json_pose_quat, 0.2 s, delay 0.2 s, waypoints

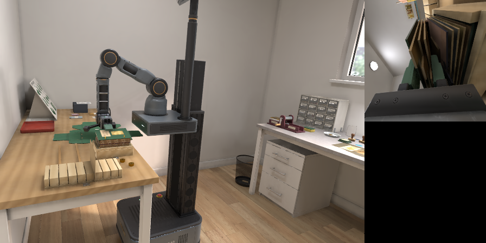R 375 159 97, 2 99 -16, 0 -16 -99, 24. Base. Camera 612 1355 460, -47 -85 -23, -88 47 8
{"arm": {"position": [0.375, 0.159, 0.097], "rotation": [0.650, -0.760, 0.007, -0.006], "gripper": 0.024}, "base": [0.000, 0.000, 0.000]}

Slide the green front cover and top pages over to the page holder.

{"arm": {"position": [0.365, 0.166, 0.095], "rotation": [0.653, -0.757, 0.008, -0.005], "gripper": 0.016}, "base": [0.000, 0.000, -0.001]}
